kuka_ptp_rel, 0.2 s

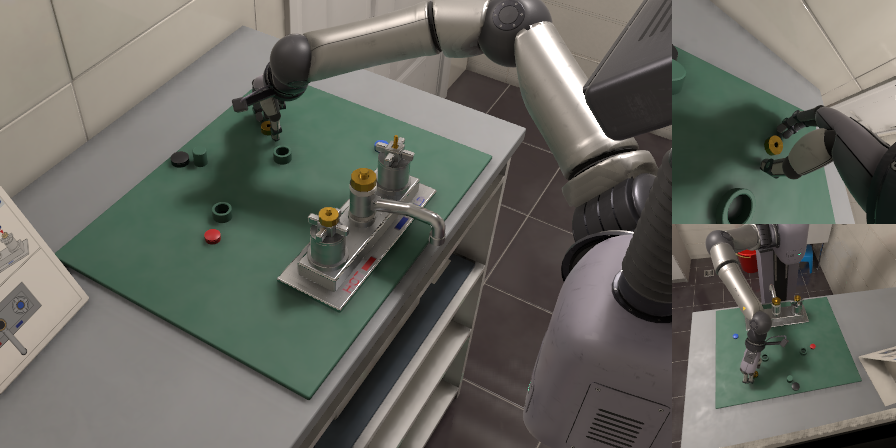R joints 125 43 33 76 -96 -55 78, 615 -357 23, 0 -1 -100, 70 -71 1, 42, tips 12 12 105, 20 67 105, 5 67 105, -8 33 55. Torso joints 612. Camera 148 544 815, 26 -66 -71, -93 -37 1

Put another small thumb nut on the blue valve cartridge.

PTP_REL {A1 -0.15, A2 0.12, A3 0.12, A4 -0.28, A5 0.40, A6 0.14, A7 -0.67}
GRIP(42.2)
